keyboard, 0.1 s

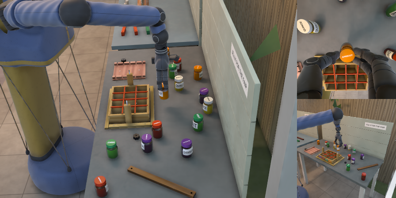R 9 1045 1610, 1 100 -1, -7 -1 -100, 36, tips 0 -29 176, 15 28 178, -15 29 178. Base. Camera 1185, -4 58 82, 100 6 0

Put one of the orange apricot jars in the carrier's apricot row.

> a17 r7 s13 e2 x15
